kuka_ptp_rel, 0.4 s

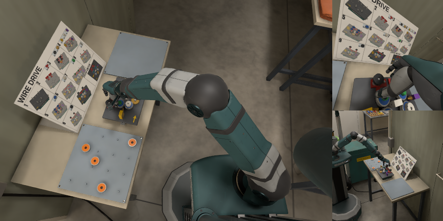R joints -53 46 94 2 16, 434 532 969, -11 13 -99, 77 64 0, 40, tips 15 10 126, 17 84 127, 5 47 98. Torso joints 728. Base. Camera 13 329 1827, 39 -5 -92, -1 -100 5

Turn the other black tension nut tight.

GRIP(96.0)
SET_thumb({thumb_x 0.0, thumb_y -10.3, thumb_z -2.1})
SET_index({index_x 4.5, index_y 10.0, index_z -2.1})
SET_middle({middle_x 1.9, middle_y 37.0, middle_z 9.0})
